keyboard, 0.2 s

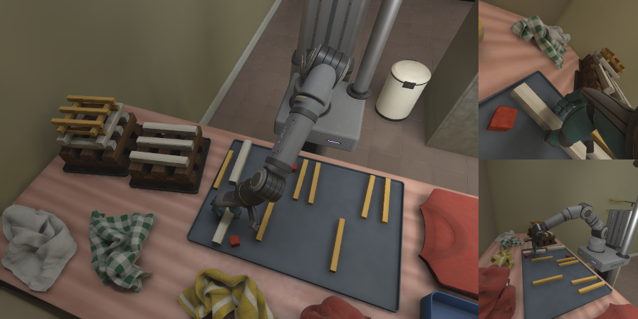R -57 757 380, 0 100 0, -94 0 34, 37, tips 13 15 104, 17 64 105, 4 64 105. Base. Camera 790, -3 80 60, 100 3 0

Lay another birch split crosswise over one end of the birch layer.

> f3 x13 thumb 0 3 0 index 0 -5 0 middle 0 -5 0
